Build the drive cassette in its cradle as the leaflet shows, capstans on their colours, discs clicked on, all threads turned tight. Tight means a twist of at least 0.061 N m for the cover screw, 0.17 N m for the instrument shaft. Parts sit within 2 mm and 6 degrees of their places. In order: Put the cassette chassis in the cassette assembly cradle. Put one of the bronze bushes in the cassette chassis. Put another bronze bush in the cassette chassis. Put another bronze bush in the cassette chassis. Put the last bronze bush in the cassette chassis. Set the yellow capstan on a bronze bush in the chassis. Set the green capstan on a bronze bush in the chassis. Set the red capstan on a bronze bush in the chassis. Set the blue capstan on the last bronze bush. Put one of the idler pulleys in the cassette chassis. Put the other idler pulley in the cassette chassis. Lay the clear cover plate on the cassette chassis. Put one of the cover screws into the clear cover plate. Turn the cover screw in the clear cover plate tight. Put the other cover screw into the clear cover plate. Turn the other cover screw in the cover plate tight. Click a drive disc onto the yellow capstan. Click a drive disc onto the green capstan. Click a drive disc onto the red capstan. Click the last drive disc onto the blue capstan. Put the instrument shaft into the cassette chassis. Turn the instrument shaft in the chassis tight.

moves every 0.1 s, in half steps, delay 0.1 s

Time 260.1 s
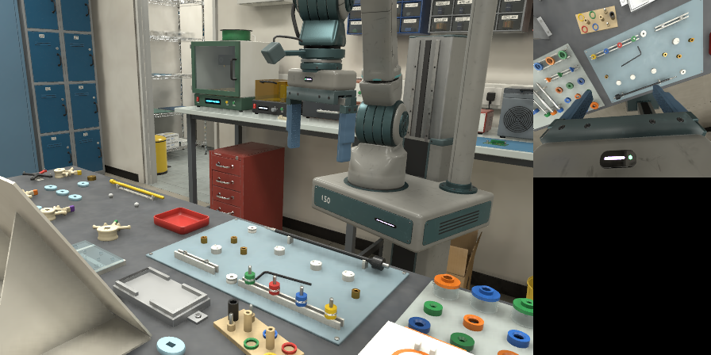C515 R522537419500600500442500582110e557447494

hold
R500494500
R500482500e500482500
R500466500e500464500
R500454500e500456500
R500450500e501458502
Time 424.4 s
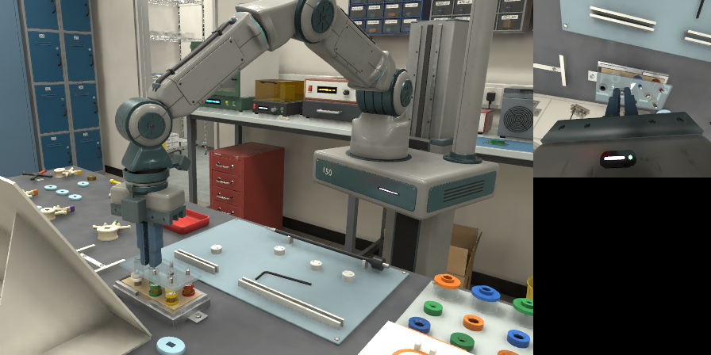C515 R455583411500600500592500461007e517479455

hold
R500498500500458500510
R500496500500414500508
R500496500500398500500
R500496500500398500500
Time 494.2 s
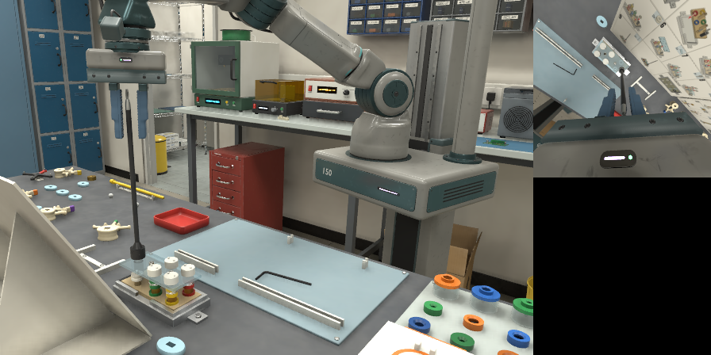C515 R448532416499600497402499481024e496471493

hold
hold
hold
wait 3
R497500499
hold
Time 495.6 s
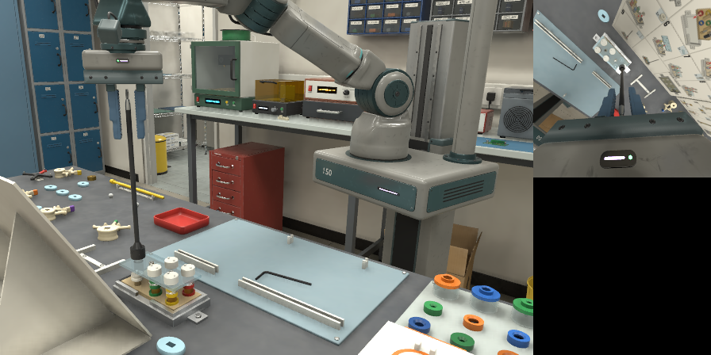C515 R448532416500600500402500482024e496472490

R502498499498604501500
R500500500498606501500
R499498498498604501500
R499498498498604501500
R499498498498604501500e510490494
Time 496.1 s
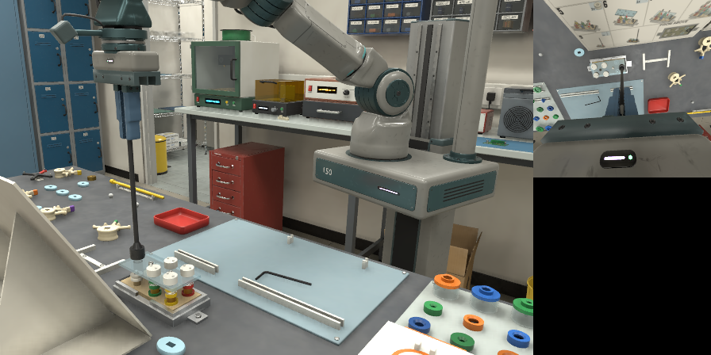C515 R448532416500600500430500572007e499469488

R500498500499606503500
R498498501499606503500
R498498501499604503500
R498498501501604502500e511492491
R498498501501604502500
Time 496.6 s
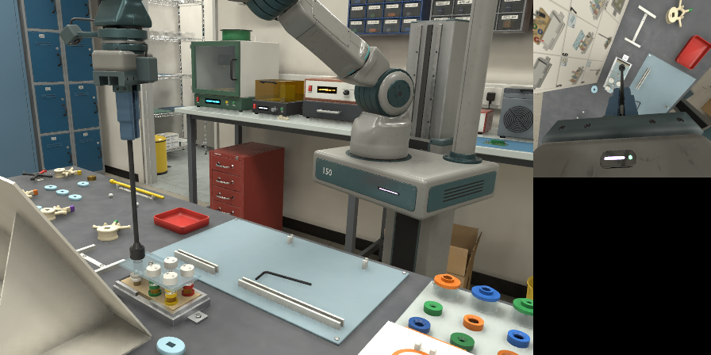C515 R448532416501600500522500597007e502466485

R498498501501606502500
R498498501501606502500
R500498500501604502500
R499498503501604502500e513492490
R499498503501604502500
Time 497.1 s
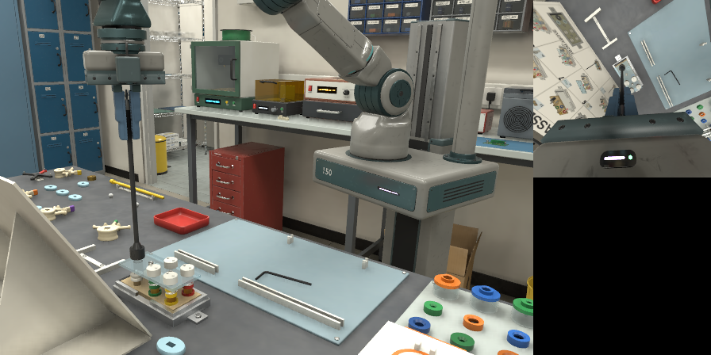C515 R448532416500600500594500534007e506464482

R499498503501598502500
R500498500501560502500
R500498500503520501500
hold
R499498503500500500500
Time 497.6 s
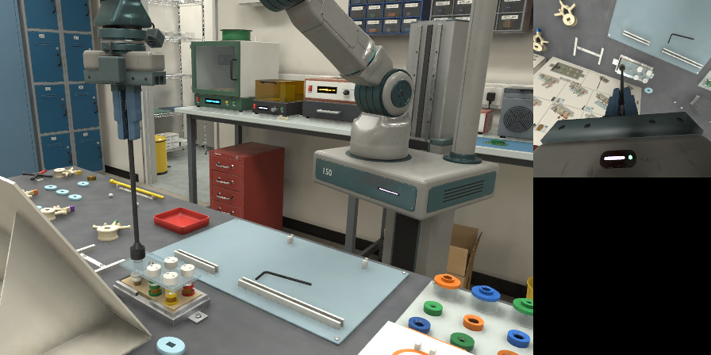C515 R448532416500600500598500478007e508463479

hold
hold
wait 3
R501496502
hold
hold
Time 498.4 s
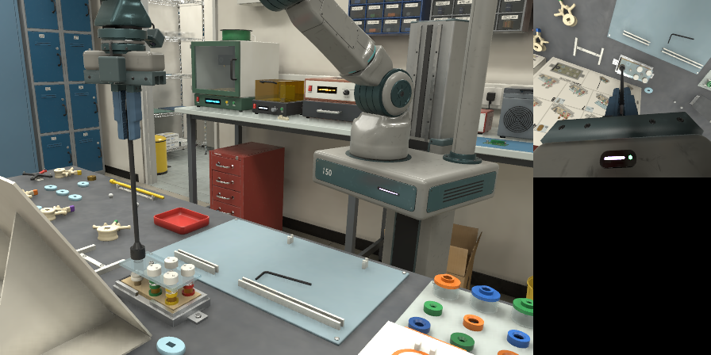C515 R448532416500600500598500478007e508462480

hold
R500496500501456502510
R500496500501410502500
R501494502500392500500e484506516
R501498502502390499500
R498500501502392499500
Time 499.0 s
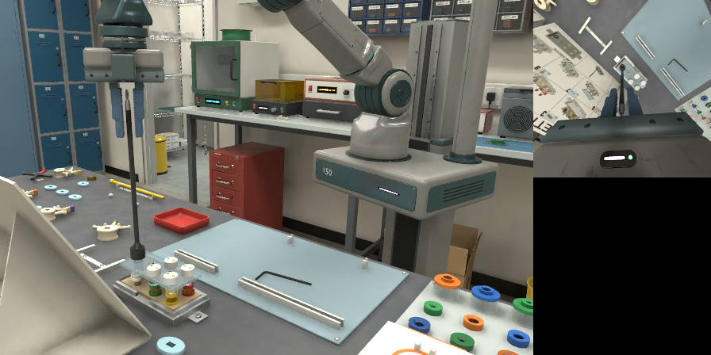C515 R448531416500600500595500531017e506463482

R500502500500392500500
R500500500500392500500e484510516
R500498500500392500500
R500500500500392500500
R502502499500392500500
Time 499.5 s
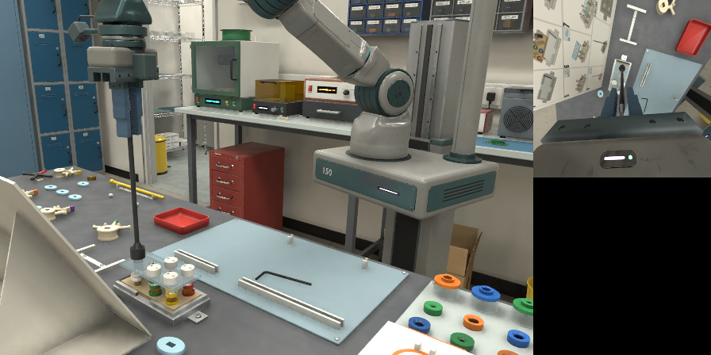C515 R448531416500600500522500598017e503466485

R503500501500390500500e484512509
R500500500500390500500
R498500501500392500500
R500500500501392502500e487514510
R500500500501392502500
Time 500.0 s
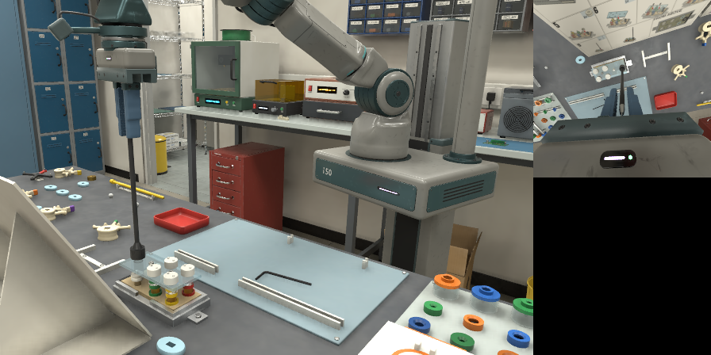C515 R448531416500600500427501568017e499468488

R500500500502392499500
R500498500502392499500
R500500500500392500500e485514511
R501500502500392500500
R501500502500392500500
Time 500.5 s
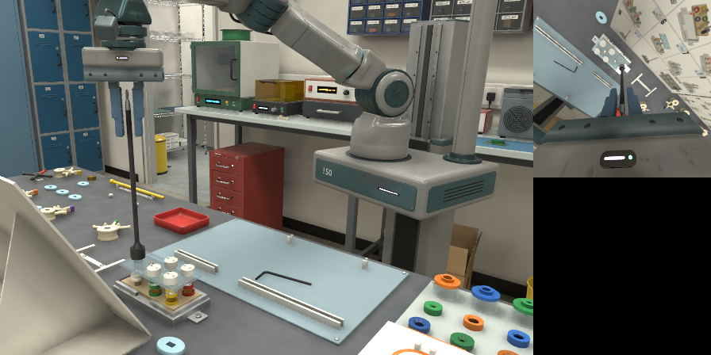C515 R448531416500600500404500473017e496472490

R500502500500392500500
R500502500500392500500e490518506
R500500500500392500500
R500500500500390500500
R500500500500390500500
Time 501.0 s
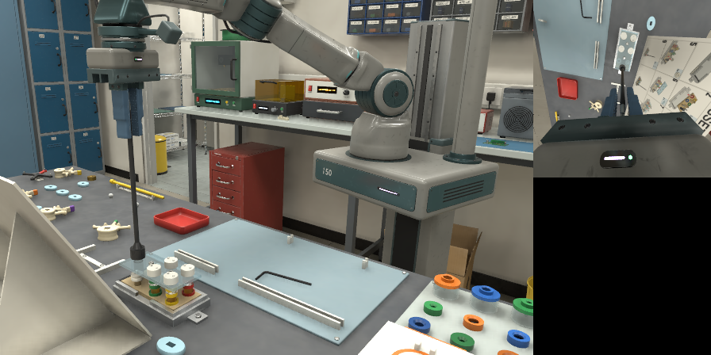C515 R448531416500600500474500404017e493476492

R500502500500392500500e490516506
R500502500500392500500
R500500500500400500500
R500500500500438500500
R500500500500478500500
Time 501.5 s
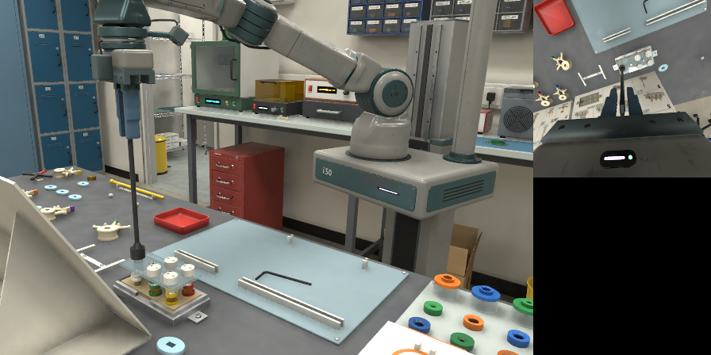C515 R448531416500600500568500426017e491479492

hold
hold
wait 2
R500502500
hold
hold
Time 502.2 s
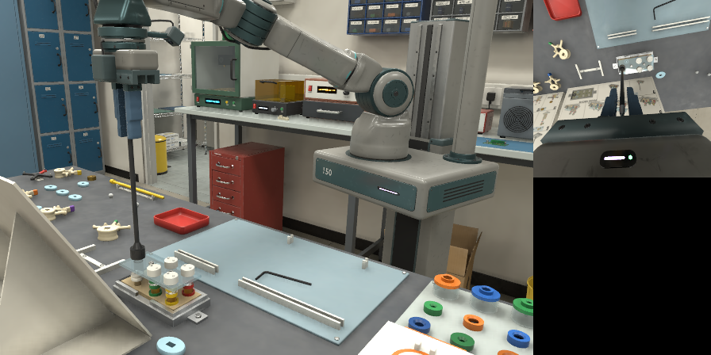C515 R448531416500600500575500433017e491480492

hold
R500500500500544500483e500500500
R500500500500590500500
R500500500500606500500
R500500500500608500500e508488498
R500500500500608500500
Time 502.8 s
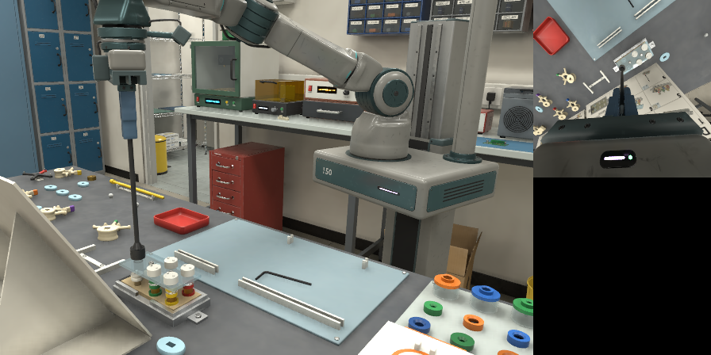C515 R448531416500600500530500405007e492478492

R500500500500606500500
R500500500501606502500e508488498
R500500500500608500500
R498502501500608500500
R500502500501606502500
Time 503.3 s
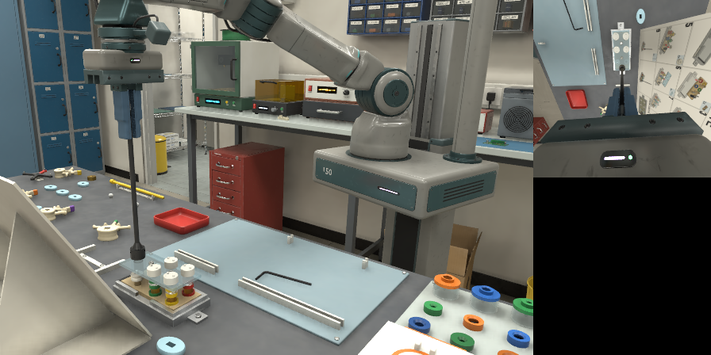C515 R448531416500600500434500424007e494475491

R500502500501606502500e510488494
R500502500500608500500
R500502500500608500500
R500502500500606500500
R500502500500606500500e510490494
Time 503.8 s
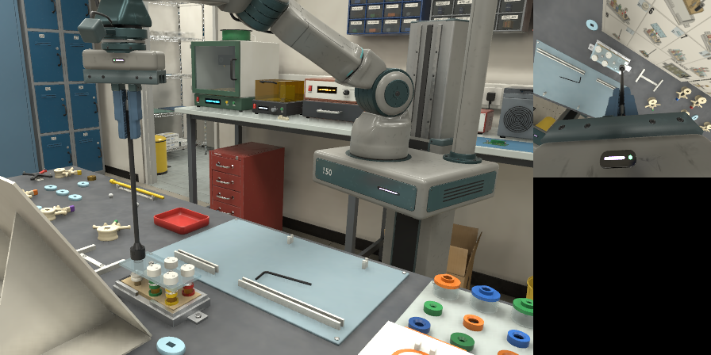C515 R448532416500600500401500516007e497471489

R500502500500608500500
R500502500500608500500
R500502500500606500500
R500502500500606500500e509490492
R500502500500608500500
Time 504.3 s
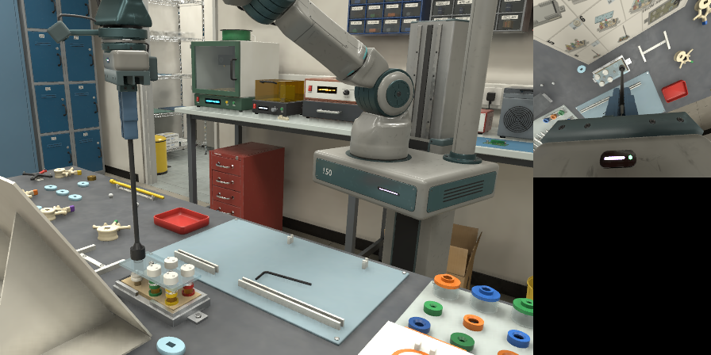C515 R448532416500600500462500592007e501467487

R500502500500608500500
R500502500500606500500
R500502500500606500500e511492491
R500502500500608500500
R500502500500608500500
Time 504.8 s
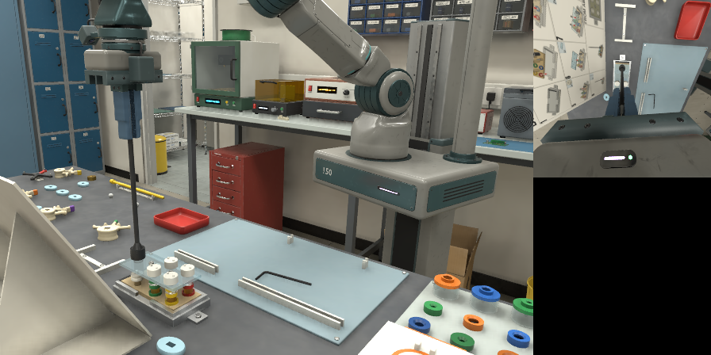C515 R448532416500600500558500581007e504465484

R500502500500606500500
R500502500500606500500e513494490
R500502500500600500500
R500502500500562500500
R500502500500522500500
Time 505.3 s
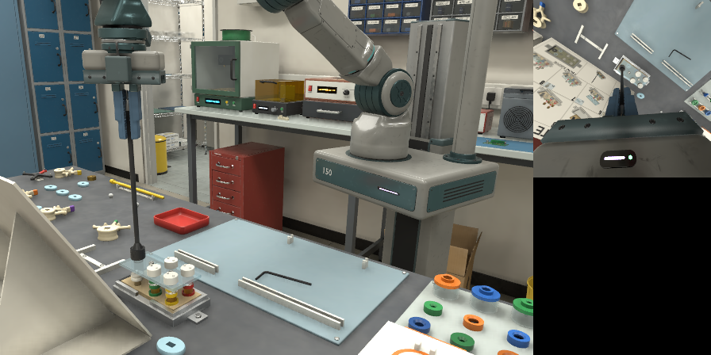C515 R448532416500600500600500495007e507463480

hold
hold
R500500500500454500510
R500498500500408500500
R500498500500392500500e485506518
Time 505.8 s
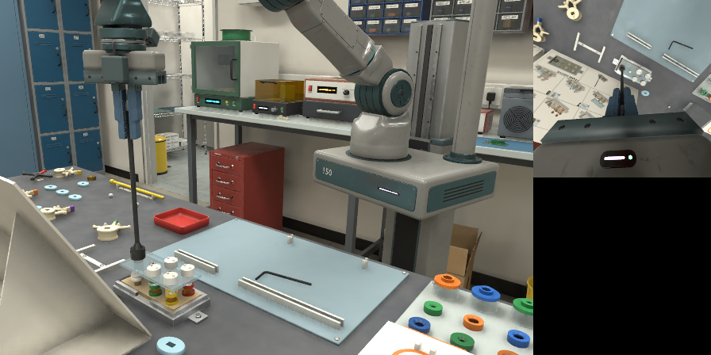C515 R448532416500600500600500498007e507463480

R498496501500392500500
R498498501500394500500
R500498500500394500500
R503498501500392500500e486510515
R500500500500392500500
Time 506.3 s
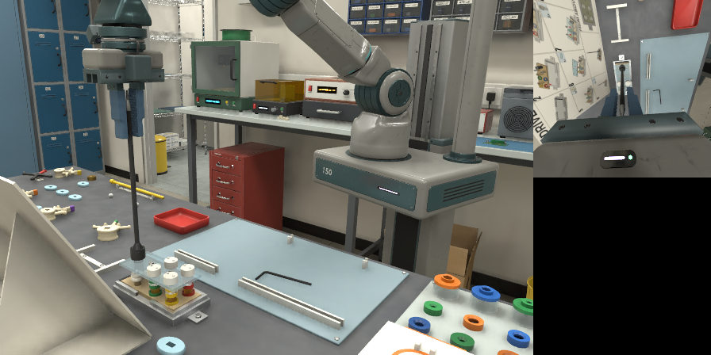C515 R448531416500600500554500584017e504465484

R498502501500394500500
R500500500500394500500
R501498502500394500500e485512511
R500500500501392502500
R500502500501392502500
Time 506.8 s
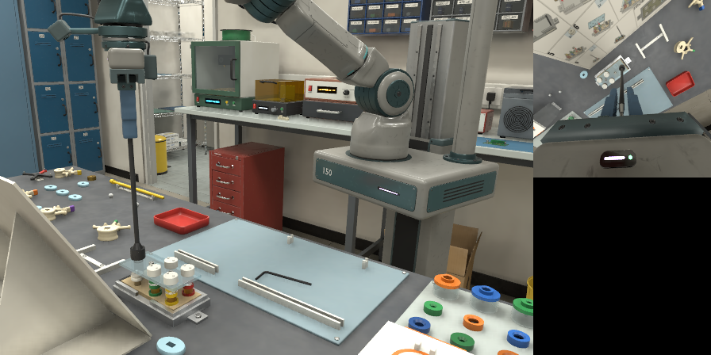C515 R448531416500600500457500590017e500467487

R500500500502394499500
R500500500502394499500e484518509
R500502500500394500500
R500500500500394500500
R500500500500392500500
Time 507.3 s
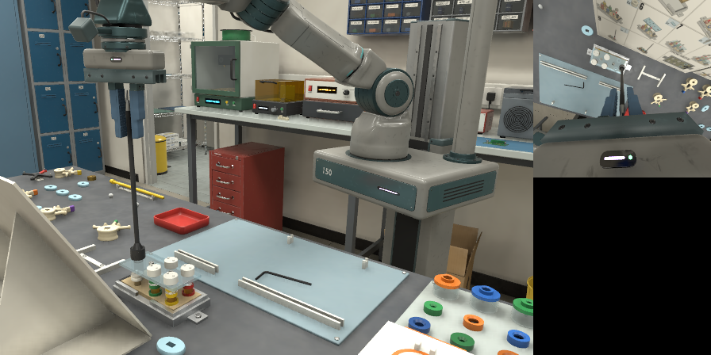C515 R448531416500600500401500511017e497471490

R500500500500392500500e488516507
R501500502500394500500
R500500500500394500500
R501500497500392500500
R500502500500392500500e490516506
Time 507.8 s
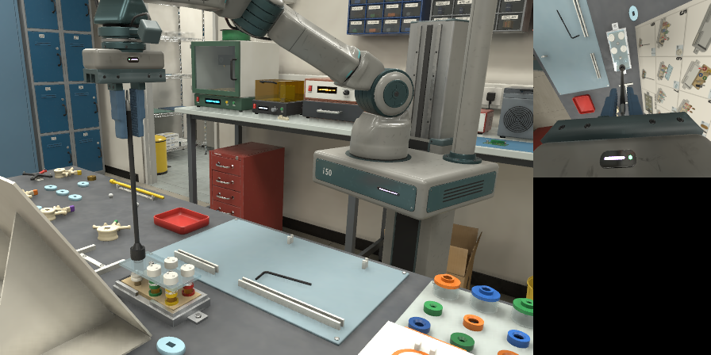C515 R448531416500600500439500421017e494475491

R499502503500394500500
R498502501500394500500
R500500500501392502500e489516504
R502502499500392500500
R500502500500400500500
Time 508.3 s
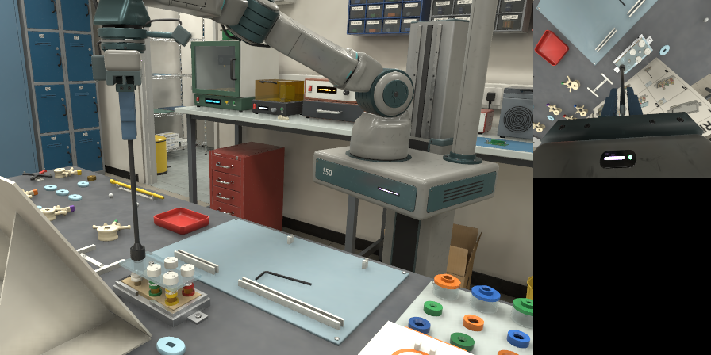C515 R448531416500600500536500407017e492479492

R500500500500438500500
hold
R500500500500498500500
hold
R500500500500508500483
